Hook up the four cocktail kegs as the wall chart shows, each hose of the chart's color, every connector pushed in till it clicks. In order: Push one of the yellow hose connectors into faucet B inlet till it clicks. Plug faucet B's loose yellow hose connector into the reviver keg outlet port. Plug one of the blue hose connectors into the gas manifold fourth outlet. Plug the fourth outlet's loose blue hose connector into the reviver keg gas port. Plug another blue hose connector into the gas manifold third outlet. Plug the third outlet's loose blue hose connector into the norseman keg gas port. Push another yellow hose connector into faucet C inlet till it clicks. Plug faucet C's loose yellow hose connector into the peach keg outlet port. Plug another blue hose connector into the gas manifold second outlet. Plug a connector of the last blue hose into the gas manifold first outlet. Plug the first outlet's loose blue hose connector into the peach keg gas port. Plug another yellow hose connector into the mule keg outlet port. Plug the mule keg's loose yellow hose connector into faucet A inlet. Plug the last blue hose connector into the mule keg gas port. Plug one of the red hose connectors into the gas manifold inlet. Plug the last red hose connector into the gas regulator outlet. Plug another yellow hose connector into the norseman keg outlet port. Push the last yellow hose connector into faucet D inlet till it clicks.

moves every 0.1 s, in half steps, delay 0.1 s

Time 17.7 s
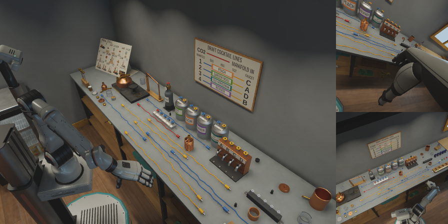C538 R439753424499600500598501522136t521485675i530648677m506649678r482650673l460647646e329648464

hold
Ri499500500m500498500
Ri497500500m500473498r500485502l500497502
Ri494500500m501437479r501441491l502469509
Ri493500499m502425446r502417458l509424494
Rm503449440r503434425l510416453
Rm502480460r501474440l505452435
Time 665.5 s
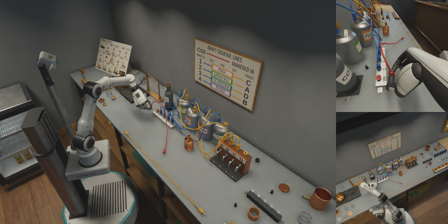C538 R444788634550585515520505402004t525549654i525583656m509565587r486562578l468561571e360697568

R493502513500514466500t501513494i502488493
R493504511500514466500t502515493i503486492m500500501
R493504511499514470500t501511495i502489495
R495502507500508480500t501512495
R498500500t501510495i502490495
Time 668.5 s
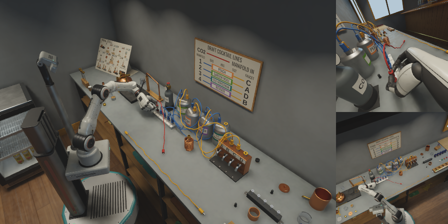C538 R458792638577564503507497400004t525549654i526583657m509565588r486562579l468560572e365712583

hold
hold
R500502498502500500500
R500508498
R500510498502498500500
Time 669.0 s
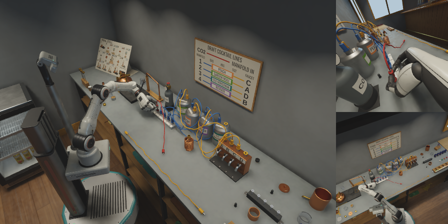C538 R458793639577564504507498400004t525549654i526583657m509565588r486562579l468560572e365712583

R500508498
R500504498
R498504498
R498502498
hold
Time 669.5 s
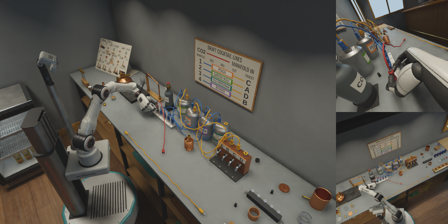C538 R458794639577564505508498400004t525549654i526583657m509565588r486562579l468560572e365712583

Rt501512495i501489494m500499501r499499500
Rt501511495
R500500498t501512495i502488494
R500508498t502514494i503487493
R500518498t502516493i503485492
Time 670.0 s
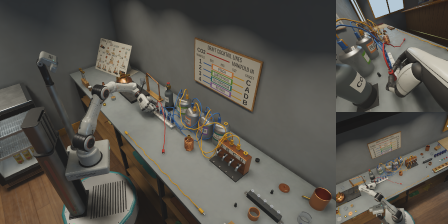C538 R458795639577564505508498400003t525549654i526583656m509564589r485561579l468560572e365712583

R500522500t502519491i503482490
R500522498t502522489i504479488
R498508498t502525487i505476486
R496498498t502528484i506473483
R496496498t503530482i507471480
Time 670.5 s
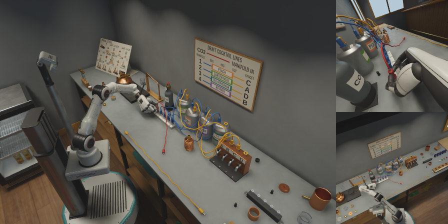C538 R458798639577564505508498400002t526550654i525584657m509564589r485561579l468560572e366713584

hold
hold
hold
R498498498t501519490i504481489
Rt500503499i501496499
R500496500498502500500t500499500i500501500
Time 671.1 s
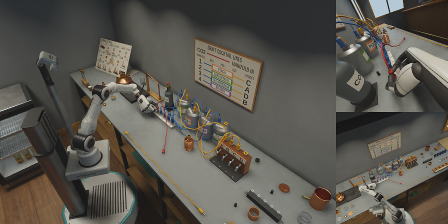C538 R458798639577564505508498400003t526550654i526584657m509564589r485561579l468560572e366713584

R500496500494502499500t500498500i499502500
R502494498494500499500t500498500
R504490498t500497500i499502500
R506490495t500497500i499503500
R506492495
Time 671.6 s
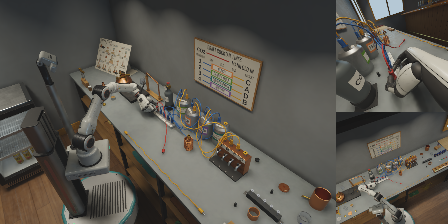C538 R459796639577564502507495400009t526546654i525588657m509564589r485561579l468560572e366714585

Ri500501499m500499504r500499502l500499502
Rt499499500m500498509r501495505l502496504
R500498498m500498510r500499507l502496506
Rm500500509r500499505l501498507
Rt499503500i500498500m500501508r500499510l501500508
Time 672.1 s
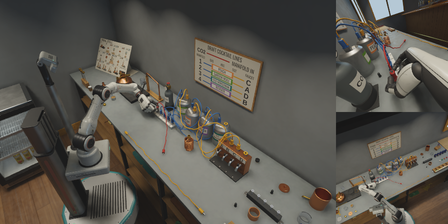C538 R460796638577564502507495400010t525544654i525589656m509561600r486558586l469556579e367714585

Rt499505500i500496500l501500506
Ri500495500m500500503r500500505
Rt500498500i501495500
Ri501495500
Rt501505498i501495498m500500499r500500499l500500499
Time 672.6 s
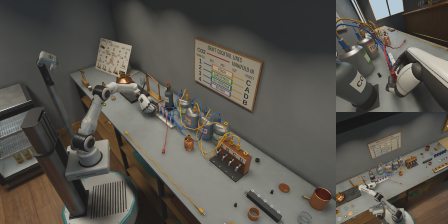C538 R460796638577564502507495400006t524546654i526583657m509562606r486557594l470556585e367714585

Rt502519492i503485491m500500496r500500496l500501497
Rt504529485i505476483m500499495r500500496l501500496
Rt504530483i506473481m500500495r500500496l501501496
Rt504530484i506471481m500500495r500500496l501501496
Rt504529485i506472482m500500496r500501496
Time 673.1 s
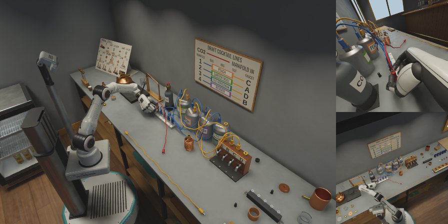C538 R460796638577563502507495400000t524551652i526582655m509562599r486557588l470557579e367715585

Rm500500496r500501496l500501497
Rm500500496r500501496l500501497
Rm500500496r500501496l500501497
Rm500500496r500501496l500501497
R498504498
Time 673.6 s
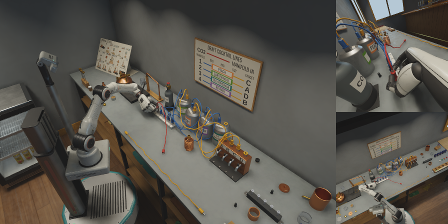C538 R460796638577563502507495400000t524551653i526582655m509561592r486558582l469559574e367715585

R496512498m500502498r499502498l500501498
R496520496
R496528496
R496534498
R496538500
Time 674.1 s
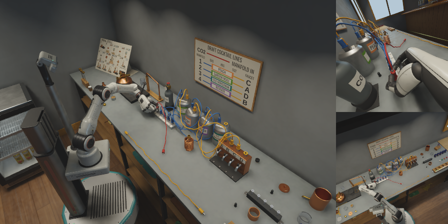C538 R460797639578563503507495400001t526551652i526582654m509563590r486560580l469560572e367715585

R496536500
hold
hold
R493524495
R495512494
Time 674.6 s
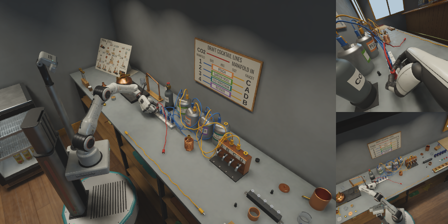C538 R460798639577564503508495400000t527551651i526582654m509563590r486560580l469560572e367716585

R497500494
R498498496
hold
R496500496
hold
Rt502522489i504478487m500501499r500501499
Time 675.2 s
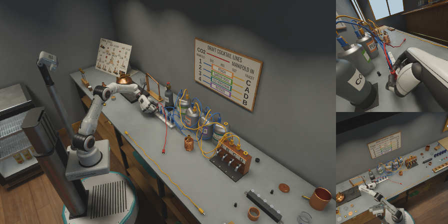C538 R460798639577564502507495400001t526551652i526582655m509563590r486560580l469560572e367716585

R498500498t501508497i502492497m500500499r500501500
R500498498t500499500i499500500m500499500r500499500
Ri498500500m500499501r500499500
R500498498t500499500i499501499
R494498499t500498500i500501499
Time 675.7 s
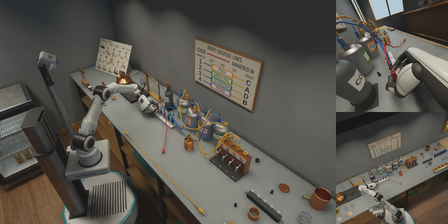C538 R460798639577564502507495400004t526548653i525584656m509563590r486560580l469560572e367715585

R488496499t500494500i500506499m500500502r500500502l500499502
R476492499t499489501i499510500m500499508r500499505
R461488496t499492501i499510500m500498510l501497507
R441486491t499497501i499504501m500499510r500498509l501499504
R428482482m500500507l501498507
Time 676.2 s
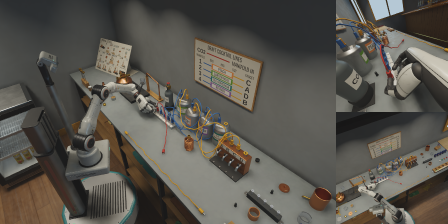C538 R451796638577563503508495400019t525538654i524596656m509561601r486558586l469557578e363712584

R445474474498498504500r500499506l501499506
R472466469495494509500r500500503l501498504
R495470454489488513500m499501501r500500502l501500502
R507480441484484516500
R516490432482480520500m500500501r500500501l500500501
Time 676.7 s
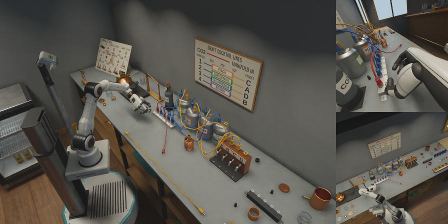C538 R444790628571570505518489402018t525539654i524595656m509562605r486557593l470556584e357700572

R520496427480480520500
R522500423480480520500
R524504423480478522500
R526506425480478520500
R526510423480480520500
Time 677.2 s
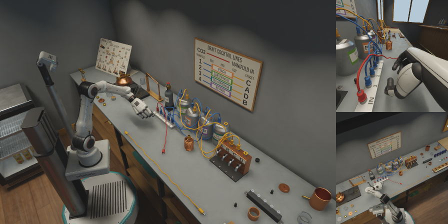C538 R450791608555584504541477412018t525539654i524595657m509562606r486557594l470555585e357690556

R527510418478480521500
R529510416478478521500
R528510412480478520500
R526508413482480520500
R528506408480478520500
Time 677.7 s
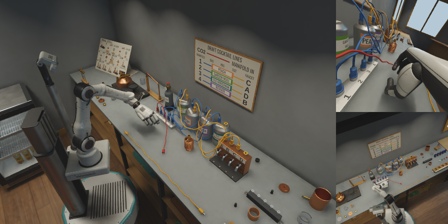C538 R456795585536593497564473428018t525539654i524595657m509562606r486557594l470555585e355685542

R528504406478478521500
R526500407478478521500
R524494411480478518500
R523490415480478518500
R523486419480480518500
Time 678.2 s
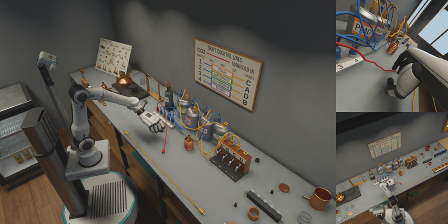C538 R462796560518597485583477449018t525539654i524595657m509562606r486557594l470555585e352682531

R523482421480480518500
R524482425480478520500
R522482427480476520500
R519484433480478518500
R519486435480478518500
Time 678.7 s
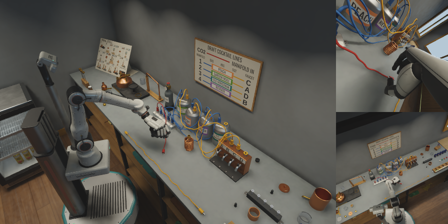C538 R468792540504595470595487472018t525539654i524595657m509562606r486557594l470555585e350682526

R518492442480480518500
R515502452482482516500
R510512463485484514500
R505522475489488509500
R504526485492492505500
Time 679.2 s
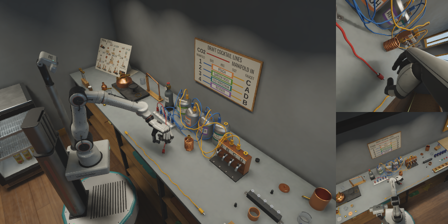C538 R471793527496590457599499489018t525539654i524595657m509562606r486557594l470555585e354682526

R501518494496496502500
hold
hold
R498514498484498502500
R500530498470496501500t500503500i501496499m500500499r500500499l500500499
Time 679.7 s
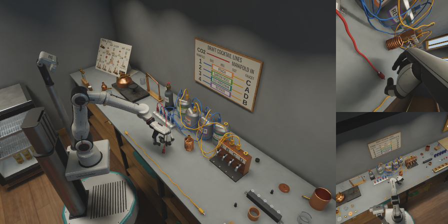C538 R471797526495587451600500491018t525539654i524595657m509562606r486557594l470555585e357683527

R500538500464496502500t500501500i500499500m500501500r499500500l501500500
R500538498464496502500t500504499i501496499m500500498r500501499l501500499
R500542498474498501500t500499500i500501500m500500501r500500501l500500501
R498542498484498500500m500500501
R498536498
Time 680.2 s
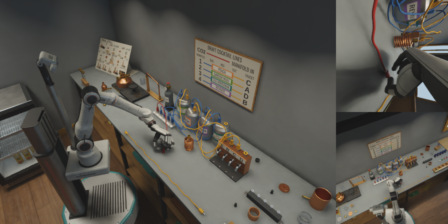C538 R471807524496571430600500494016t525540654i525593656m509562605r486557594l470555585e370688536

R498526500
R498512498
R498504498
Rt501500501
hold
Rt502503501i500498500
Rt501505501i500496501
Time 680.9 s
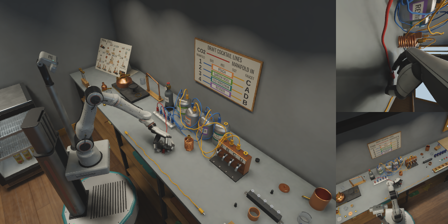C538 R471810525497571429600499494017t523540654i525593656m509562606r486557594l469555585e372689537

hold
R500502496i500495500
R498500496i500495500
Rt501502500i501495500
Rt501502500i501495500
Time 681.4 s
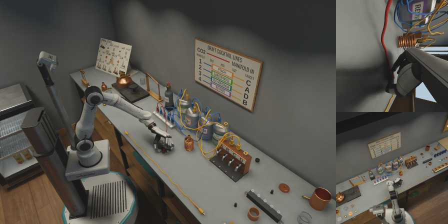C538 R471810525497571429600499495009t523545655i525587657m509562606r486557594l469555585e372689537

Rt501503500i501495500
Rt501503500i501494500
Rt500504500i500494500
Rt501503498i501495497m500500499r500500499l501500499
R496500498t502513493i503488492m500500496r500501496l501501497
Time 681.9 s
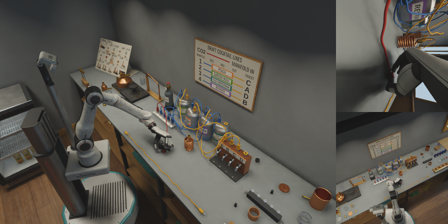C538 R472810525497571429600499495004t524547655i525583657m509562605r486557594l470555585e372689537

R492480503t503521489i504480487m500499495r500500496l501501496
R487456513t503522489m500500495r500500496l501501496
R481444528506502497500t502518492i500483491m500500495r500500496l501501496
R470444542511506495500t503514495i495485492m500500496r500500496
R460448555519508490500t505511496i496487493m500500496r500501496l500501497
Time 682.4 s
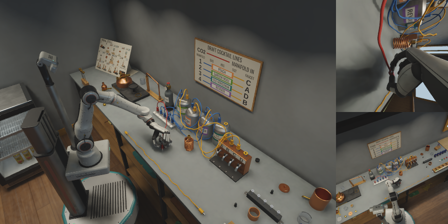C538 R467800531497574432600497493001t522550654i528583657m509562597r486557587l470557578e364686534

R451450568524510485500t505514494i500484491m500500496r500501496l500501497
R448446576526512485500t504518491i502482490m500500496r500501496l500501497
R450444576528512485500t503520490i503480489m500500496r499501496l500501497
R454440576530514485500t503523488i505478487m500501497l500501497
R458434575531514486500t503524487i503477486m500502498r499502498
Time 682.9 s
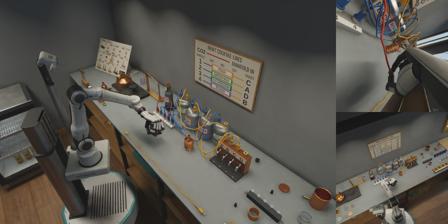C538 R455786552504588453597485481002t524549654i531582657m509562591r486558581l469559573e347682528

R464430574531514486500m500502498
R468430572531516486500t505524487r500502499l500500499
R472428570531516486500
R474426569530516485500
R476424573532516484500
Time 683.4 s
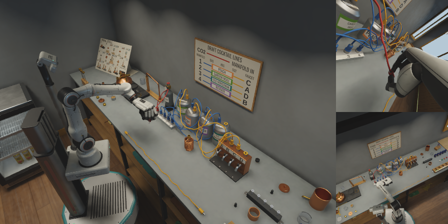C538 R447767573514596478590478462004t525548655i526582657m509564589r486561580l469559572e339681522

R478428575530518485500
R481430581528520485500
R485436584526520485500
R491442585526522485500
R496444591526524485500
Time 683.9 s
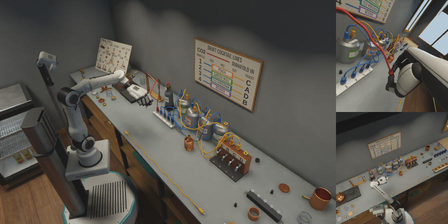C538 R443749596527596499577477441004t525548655i526582657m509564589r486561580l469559572e341681526

R500450593523526485500
R503456594521528486500
R507458598521528486500
R510462591521526488500
R518466589523522485500
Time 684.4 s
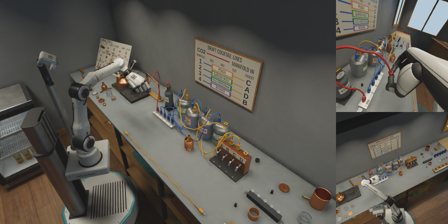C538 R444736623541591508556482419004t525548655i526582657m509564589r486561580l469559572e351686548

R524472584521520486500
R530480573521514486500
R538488566521510486500
R544494555521504486500
R552502547519500486500
